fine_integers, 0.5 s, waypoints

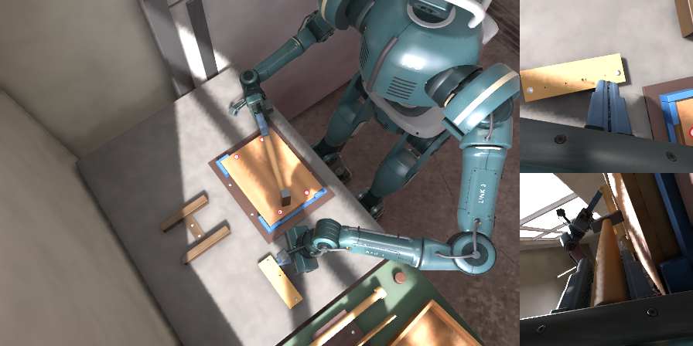R 373 -159 77, 37 93 0, -17 6 -98, 35. L 566 175 79, 47 -21 -86, -40 -92 0, 1. Base. Camera 695 342 1185, -19 -34 -92, -81 59 -5
37274,-15889,7655,-15159,4332,-1496,3480,56629,17466,7887,28654,-5929,7938,58,0,0,0

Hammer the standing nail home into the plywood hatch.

37396,-15435,7357,-15170,4331,-1487,0,56631,17469,7877,28653,-5929,7935,0,5,-2,0
